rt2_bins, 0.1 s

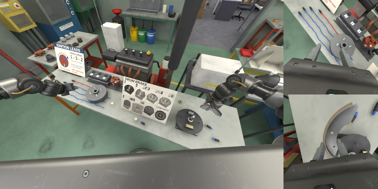R 453 -527 133, 1 0 -100, -100 8 -1, 38. L 593 492 246, 62 19 -77, 29 -96 0, 62. Base. Camera 124 -4 786, 59 -3 -81, -5 -100 0

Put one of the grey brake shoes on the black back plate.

0 124 131 130 128 127 115 192 128 128 128 128 128 128 111 128 128 128
